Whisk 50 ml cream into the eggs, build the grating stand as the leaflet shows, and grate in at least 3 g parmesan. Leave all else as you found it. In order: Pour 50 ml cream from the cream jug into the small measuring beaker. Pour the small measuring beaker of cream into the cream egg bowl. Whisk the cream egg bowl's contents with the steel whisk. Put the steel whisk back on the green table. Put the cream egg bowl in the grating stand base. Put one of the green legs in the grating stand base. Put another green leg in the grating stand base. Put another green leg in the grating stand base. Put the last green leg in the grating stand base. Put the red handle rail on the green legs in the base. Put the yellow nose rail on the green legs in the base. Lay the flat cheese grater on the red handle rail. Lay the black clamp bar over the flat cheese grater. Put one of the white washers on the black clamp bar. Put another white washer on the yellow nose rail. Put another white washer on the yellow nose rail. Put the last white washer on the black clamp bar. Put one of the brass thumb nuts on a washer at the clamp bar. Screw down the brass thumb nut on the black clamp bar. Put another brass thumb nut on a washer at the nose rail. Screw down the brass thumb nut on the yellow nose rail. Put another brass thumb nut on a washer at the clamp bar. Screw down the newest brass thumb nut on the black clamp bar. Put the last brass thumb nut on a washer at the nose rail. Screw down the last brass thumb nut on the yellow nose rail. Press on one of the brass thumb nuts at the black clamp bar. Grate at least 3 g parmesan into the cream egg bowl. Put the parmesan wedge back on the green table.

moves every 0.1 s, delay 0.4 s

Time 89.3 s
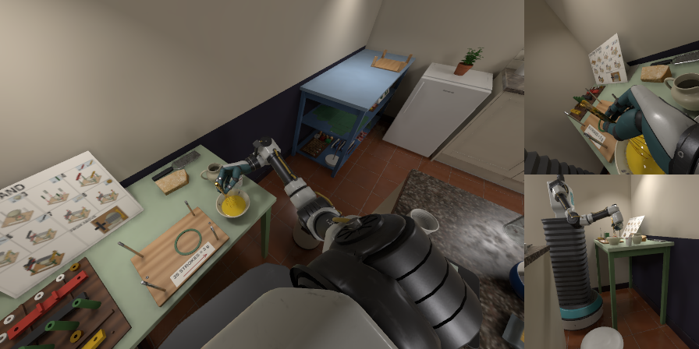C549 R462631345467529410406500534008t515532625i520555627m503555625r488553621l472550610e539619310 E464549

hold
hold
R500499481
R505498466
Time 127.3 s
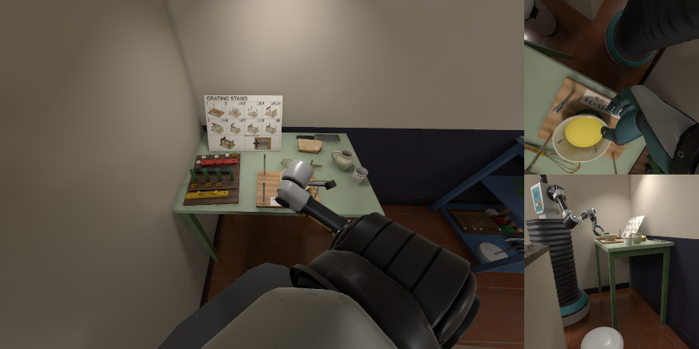C549 R533647352512564576487577438034t515522624i521572625m504571625r488572621l472574609e581618281 E464549

Rt500496501i500505502m500503501r500499500
Rt499486502i501515502m500511502r500489495l501494499
Rt500474501i502526501m501523502r502471475l504478490
Rt500471498i502526498m502529500r502469455l507465469
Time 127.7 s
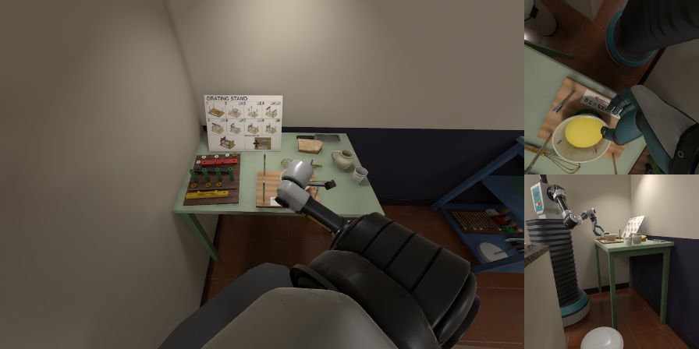C549 R533647352512564576487577438034t515522624i521572625m504571625r488572621l472574609e581619281 E464549

Rt500479496i502518496m502524498r502483457l505473459
Rr501496474l502489463
Rt500496499l500499482
hold
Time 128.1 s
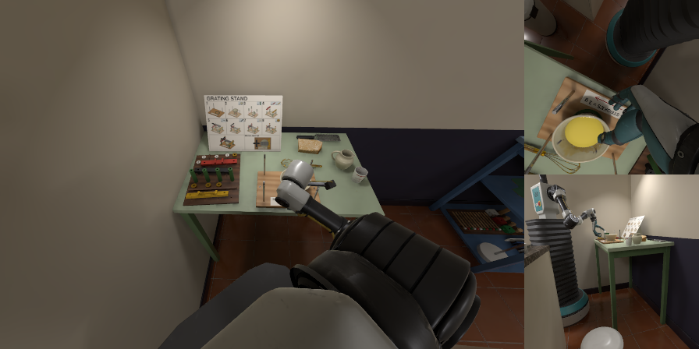C549 R533647352512564576487577438082t515498626i523598627m505593627r489543596l477550598e581619281 E464549

Rr500501495l500501497
Rr500501496
R497497501499501501500t500510502i500497500m500494500
R493490508497505505500t500512502i500491500m500488500
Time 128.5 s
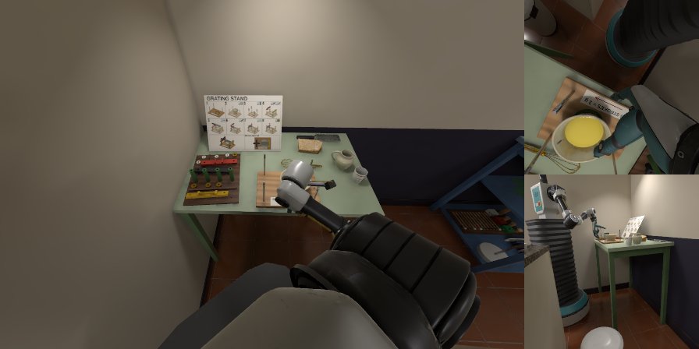C549 R533647352512564576487577438096t515488623i524601626m507606625r490539570l479538562e581619281 E464549

R489481517495510510500t500515501m500488500
R485472525493514514500t500510500m500488500
R481467530493514516500t500509499i500494499m500488500
R477463532493513517500t500510499i500491499m500488500
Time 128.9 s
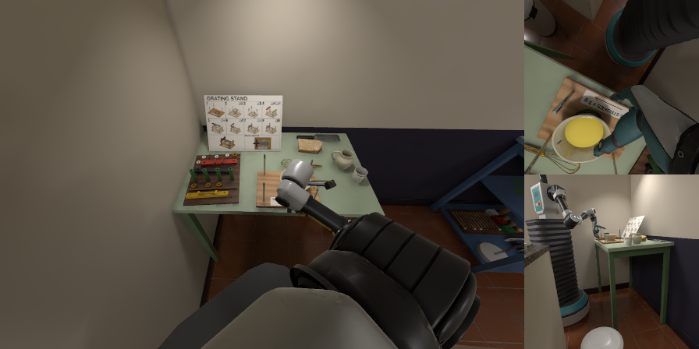C549 R532646353512565575484576437088t515496625i523596627m506600625r490540567l478539560e582617284 E464549

R475463533493513517500t500511500i500490500m500488500
R472462533492512517500t500512500i500489500m500488500
R470463533492512517500t500510500i500488500m500489500
R469464532492512517500t500508500i500490500m500495500
